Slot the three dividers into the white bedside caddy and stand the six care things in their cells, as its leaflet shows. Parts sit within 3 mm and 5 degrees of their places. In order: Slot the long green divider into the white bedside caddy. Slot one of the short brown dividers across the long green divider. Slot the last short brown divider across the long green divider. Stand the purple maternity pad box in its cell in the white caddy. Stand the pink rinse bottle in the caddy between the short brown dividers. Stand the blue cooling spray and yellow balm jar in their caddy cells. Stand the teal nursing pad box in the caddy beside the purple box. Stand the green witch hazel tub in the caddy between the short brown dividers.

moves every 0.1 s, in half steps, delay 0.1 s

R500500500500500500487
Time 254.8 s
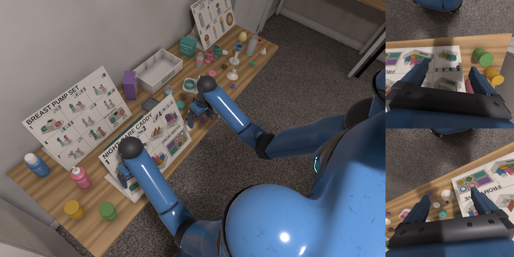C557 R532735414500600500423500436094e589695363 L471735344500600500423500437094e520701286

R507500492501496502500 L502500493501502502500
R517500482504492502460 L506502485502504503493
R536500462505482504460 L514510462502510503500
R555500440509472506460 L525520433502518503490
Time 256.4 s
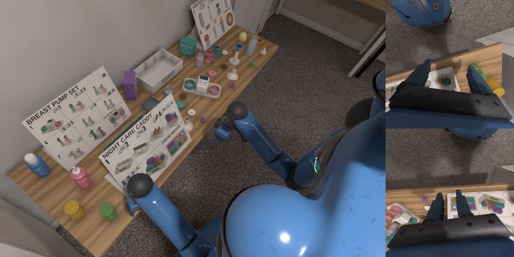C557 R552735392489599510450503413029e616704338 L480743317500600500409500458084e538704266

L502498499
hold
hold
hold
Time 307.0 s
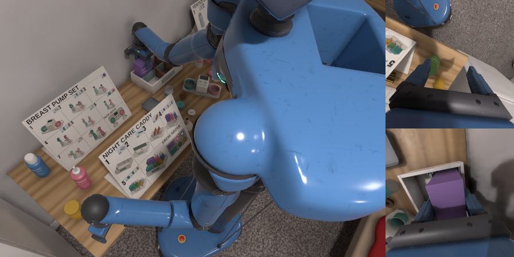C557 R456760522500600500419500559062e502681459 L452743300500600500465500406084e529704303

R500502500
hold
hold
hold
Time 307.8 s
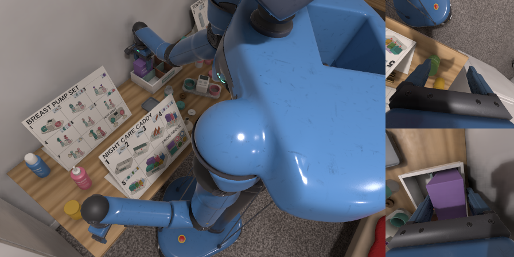C557 R456758522500600500419500559075e502682459 L452743299500600500465500406084e529704303

R495430489500496500500
R490424466502490498500
R487428444502486498500
R482442423500480498500
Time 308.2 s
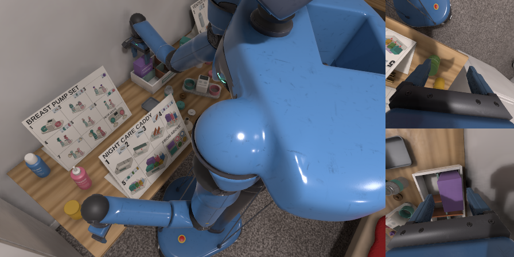C557 R454744517500600501416499555075e503685454 L452743300500600500465500406084e529704303

R475456410502476498503
R474468402502474498500
R474476400502474496500
R472480402502472498500
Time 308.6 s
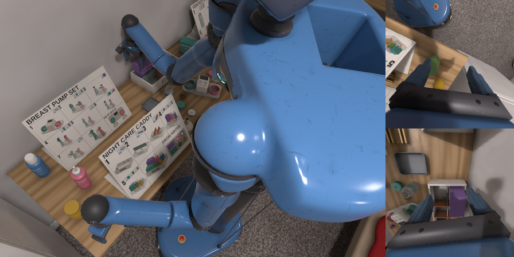C557 R449734497500600504408499539078e505692443 L452743299500600500465500406084e529704303

R470482401504472501500
R472484400506474503500
R472486400507474505500
R470486399507472507503
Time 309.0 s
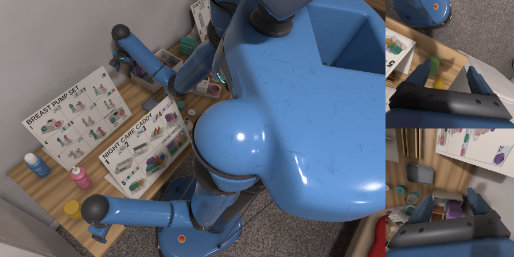C557 R443730476498600508402497519078e507697431 L452743300500600500465500406084e529704303

R470488399505472507500
R470490401503474504500
R470490401504474502500
R470490399504472502500
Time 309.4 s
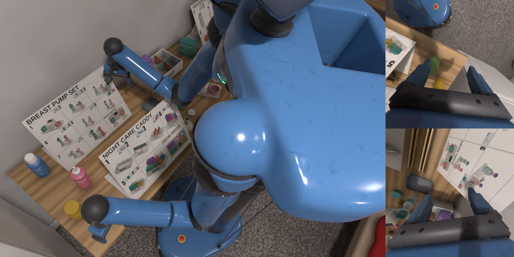C557 R436727453492599512400492498081e510699421 L452743299500600500465500406084e529704303

R471492397502472502500
R470492399502474500500
R470492399502474500503
R473494398502472502500
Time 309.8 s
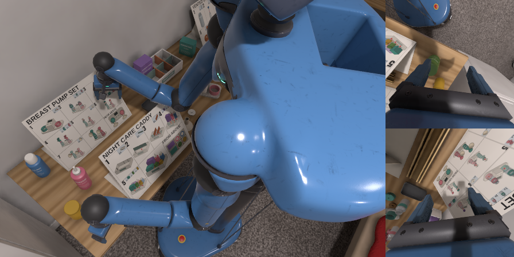C557 R429725431489598513403492477081e509700415 L452743299500600500465500406084e529704303

R473494398502472502500
R472494400502474500500
R470494399502474498500
R473496398502472496500
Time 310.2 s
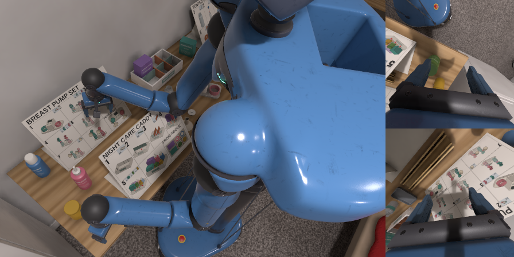C557 R423724408486598513410492458084e505699408 L452743299500600500465500406084e529704303

R473496398503472494500
R473498398505474495500
R472500400505474495500
R472504400504472497500
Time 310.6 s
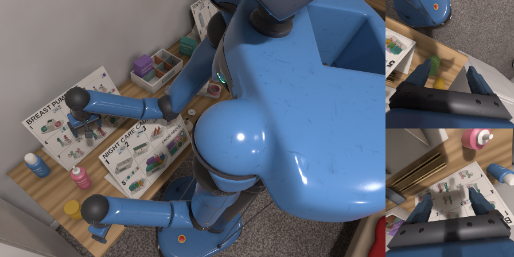C557 R417724386487598514420498440084e497694400 L452743299500600500465500406084e529704303

R472506400502472498500
R472514402502474502500
R475522408502476502500
R481536429500480502500
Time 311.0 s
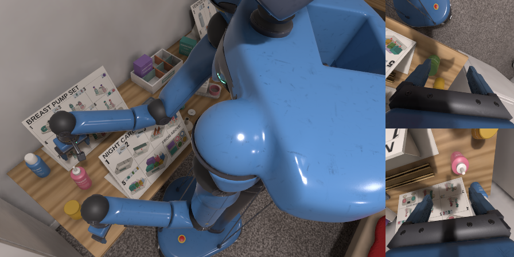C557 R410727364485598514434501424084e490688390 L452743299500600500465500406084e529704303

R486546454500486502500
R493540477
R497524494498498502500
hold
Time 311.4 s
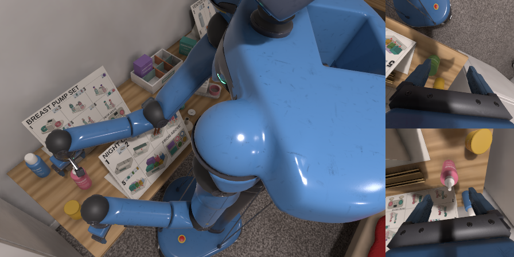C557 R408735354484598513441501419084e487685384 L452743299500600500465500406084e529704303

R502504502
hold
hold
R500516500500500500493
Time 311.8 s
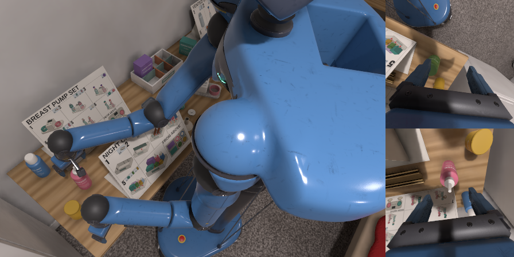C557 R408736355483598512441500419084e488685384 L452743299500600500465500406084e529704303

R498538500
R498564500
R498582500500500500493
R500580500
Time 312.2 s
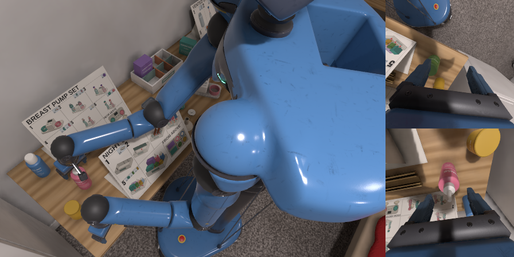C557 R407747354483598513441501419071e488685384 L452743299500600500465500406084e529704303

R500566500
R500544500
R500522500498500502500
R500508500
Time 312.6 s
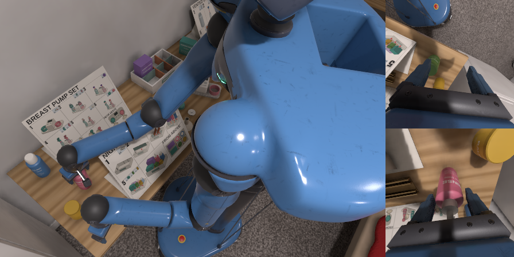C557 R407760354483598513441500419071e486683383 L452743299500600500465500406084e529704303

R502502500500500500497
hold
R500500500500500500493
R500500500
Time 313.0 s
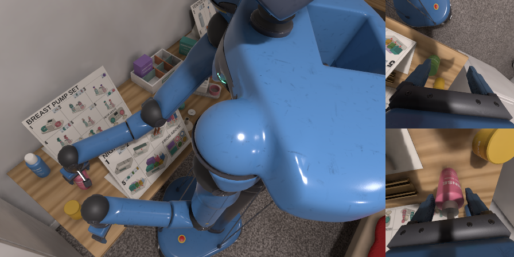C557 R407760354483598512441500419069e486683383 L452743299500600500465500406084e529704303

R500500500500500500493
hold
R500500500500500500493
hold
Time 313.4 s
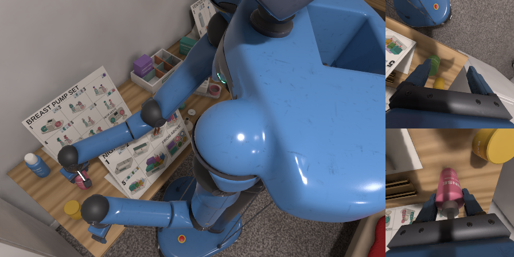C557 R407760354483598512441500419056e486683383 L452743299500600500465500406084e529704303

R500500500500500500493
R500500500500500500504
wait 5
R500488500 L485500504501502504500
R502472502 L466498510503506508500
R503446506 L442498525504510513500
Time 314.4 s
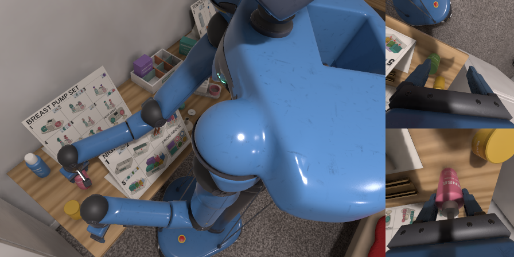C557 R407758354483598512441500419056e486684384 L449743300498600501464500407084e528704303

R504422515 L421500538508512519500
R508408529 L409500547511514522500
R513404542 L405498550511516524500
R519410557 L405502550511518524500
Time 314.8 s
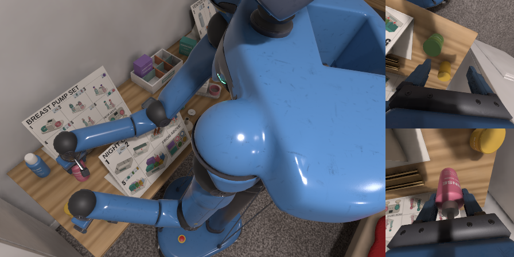C557 R409741359483598512441499419056e490687387 L432743309485598508455501411084e520704303

R523420571 L407510549513516524500
R524430582499502504500 L414524545513514522500
R525440588499502508500 L426538541512512518500
R528448594499500510500 L448552528508510513500
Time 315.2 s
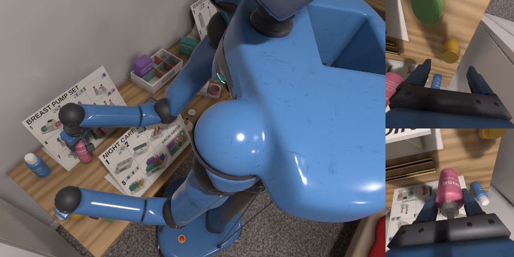C557 R414724375480597511441497419056e495692394 L412747319471594520444500417084e509703304

R530454599498500512500 L470558516505506509500
R532462601500500512500 L489544507
R531468603502500512500 L500526502
R531472605503502510500 L502512500500500502500
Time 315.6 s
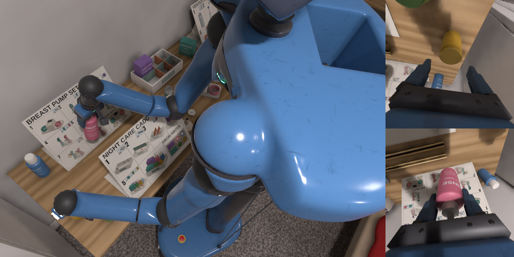C557 R420715396471595510442491419056e504698403 L406757323468592524441500419084e505702304

R533476605503502506500
R533480607505500505500
R533484607508500503500
R533488607508502501500
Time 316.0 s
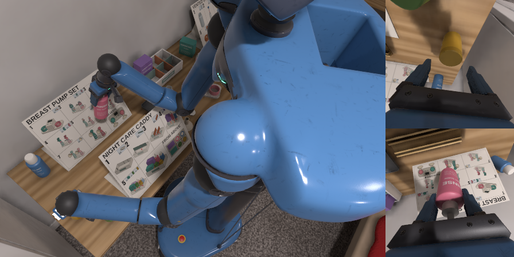C557 R428709419466593512442490419056e512701410 L406758323467591524441500419084e505702304

R535488609506502501500
R536490609506502499500
R535492609508502499500
R535494609508500497500
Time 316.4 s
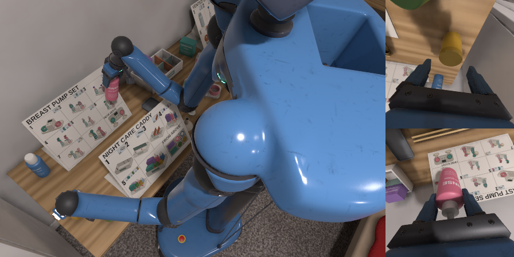C557 R435707443466593516442493419056e516702416 L406758323467591524441500419084e505702304

R535494607506500497500
R535494609506502497500
R536496609506502497500
R537496607506502497500
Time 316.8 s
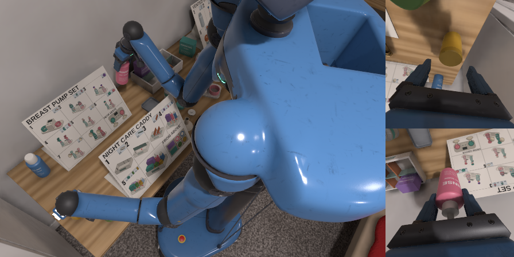C557 R443706466468593520442498419056e516701422 L406758323467591524441500419084e505702304

R535496607506502497500
R535496609505500495500
R537494607503500494500
R537494607501502494500
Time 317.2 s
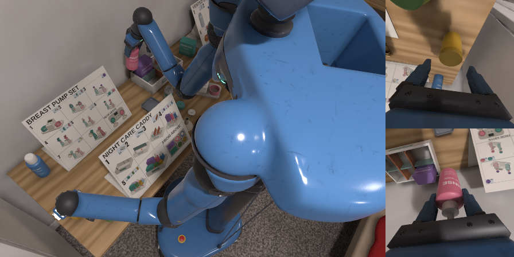C557 R451705490471593523441502419056e515699431 L406758323467591524441500419084e505702304

R537498607499502494500
R537502606497500492500
R535506603495500491500
R536516601493500493500
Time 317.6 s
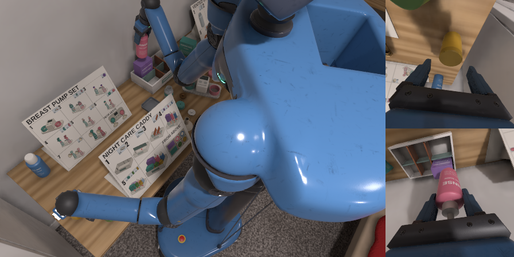C557 R460706513476595521441503419056e512694444 L406758323467591524441500419084e505702304

R536528597491500493500
R531546589491500493500
R526564578493502493500
R521580559497502496500
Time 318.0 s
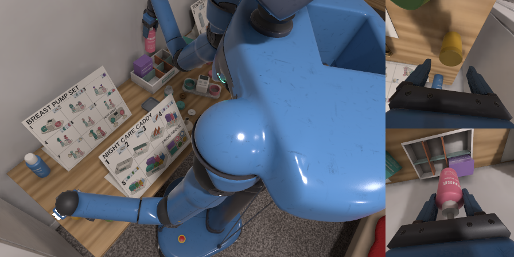C557 R467714534481597514442500419056e512686458 L406758323467591524441500419084e505702304

R515590542498500498500
R509592525 L500500498
R504582513
R502558502
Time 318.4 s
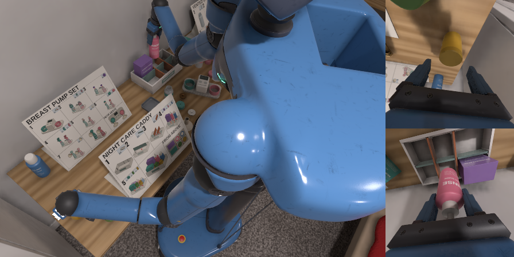C557 R470733542483598512441500419056e513683463 L406758323467591524441500419084e505702304

R500532500
R500512498
R500502498
hold
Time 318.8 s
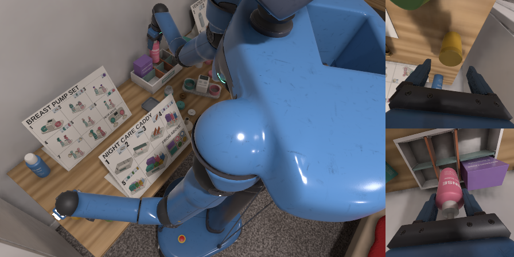C557 R470740542483598512441500419056e513684463 L406758322467591524441500419084e505702304

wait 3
L498500500
hold
L498500500
hold
hold
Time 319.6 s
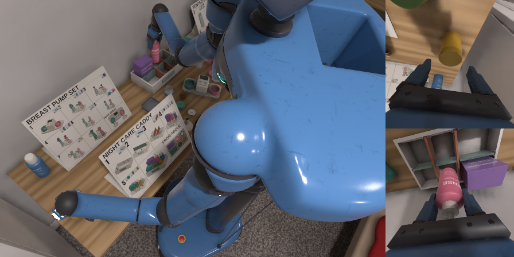C557 R470740542483598512441500419056e513684463 L406758323467591524441500419084e505702304

R500514500
R498530502
R498554502
R500570500
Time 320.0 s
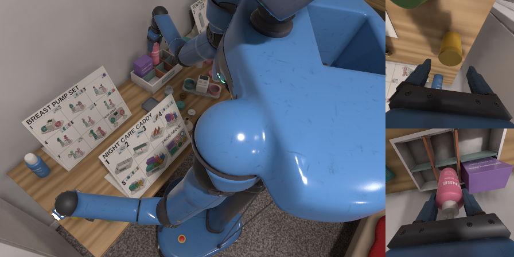C557 R470745543483598512441500419056e513684463 L406758322467591524441500419084e505702304

R500564500
R500548500
R502528498
R502514498500500500510
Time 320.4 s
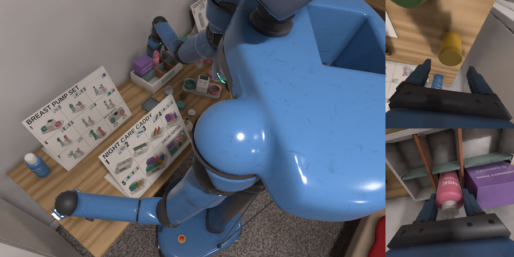C557 R470758543483598512441500419056e512682465 L406758323467591524441500419084e505702304

R500504500500500500505
hold
hold
R500502500
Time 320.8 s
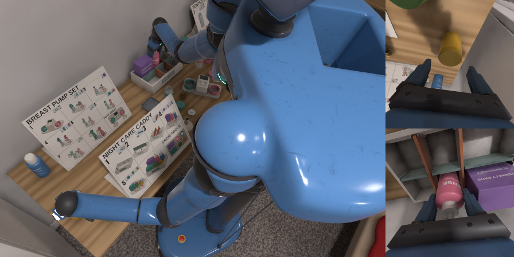C557 R470758543483598512441500419065e512681465 L406758322467591524441500419084e505702304

hold
hold
hold
hold
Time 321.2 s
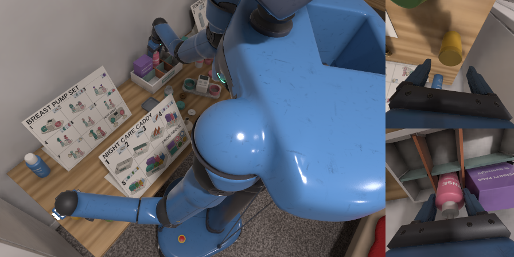C557 R470759543483598512441500419061e512682465 L406758323467591524441500419084e505702304

L502512500500500500493
L502524502
L502536502
R500500500 L502542500502500500493
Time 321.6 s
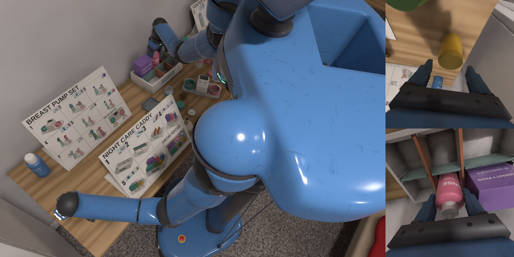C557 R470759543483598512441500419061e512682465 L406762323467591524441500419077e505702304

L502532500
L500516498
L500506500
hold
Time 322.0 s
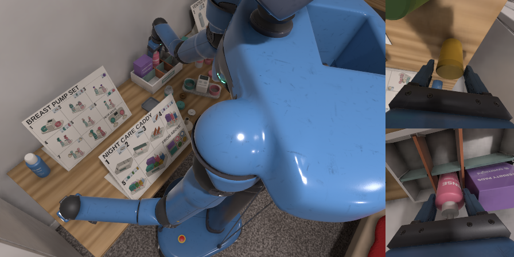C557 R470759543483598512441500419061e512682465 L406768323467591524441501419070e504702304

hold
L500500500500500500493
hold
hold
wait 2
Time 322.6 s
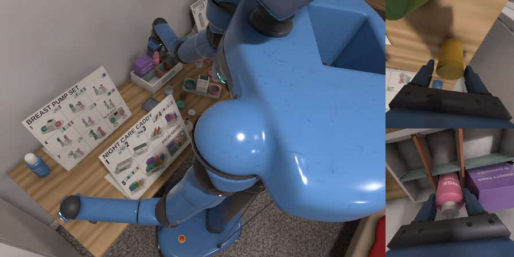C557 R470759543483598512441500419061e512682465 L406768323467591524441500419070e504702304

L500498500500500500493
hold
L500498500500500500493
hold
